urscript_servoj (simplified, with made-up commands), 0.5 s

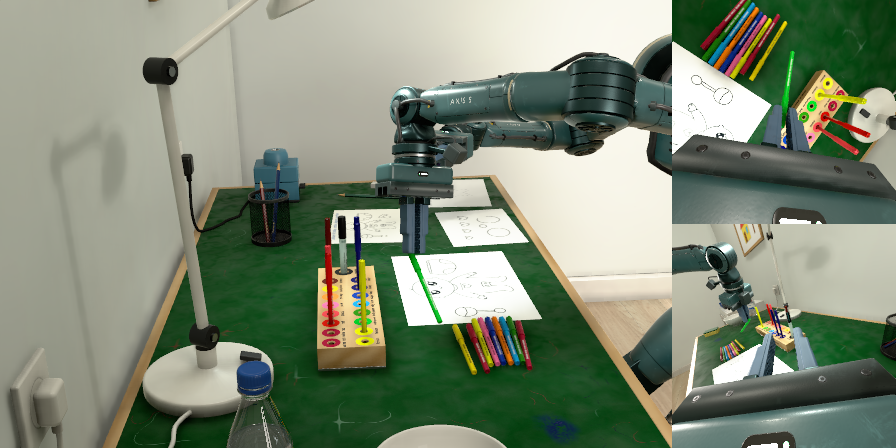R joints 30 54 -32 104 -48 29 -68, 539 -164 178, 54 84 0, 84 -54 -1, 26. L joints 108 19 -115 70 96 -93 -16, 568 195 135, 4 37 -93, 88 43 21, 8. Torso joints 267. Base. Camera 624 1404 594, 5 -94 -33, -100 -3 -4
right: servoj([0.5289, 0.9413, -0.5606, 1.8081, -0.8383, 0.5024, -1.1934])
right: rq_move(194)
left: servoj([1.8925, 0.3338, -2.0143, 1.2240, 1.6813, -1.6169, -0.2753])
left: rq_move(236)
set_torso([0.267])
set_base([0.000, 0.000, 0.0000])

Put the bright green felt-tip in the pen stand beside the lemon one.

right: servoj([0.5328, 0.9434, -0.5625, 1.8099, -0.8396, 0.5008, -1.1885])
left: servoj([1.9816, 0.6200, -1.8764, 1.3439, 1.7247, -1.3311, -0.0133])
left: rq_move(255)
set_torso([0.265])
set_base([0.000, 0.000, 0.0001])
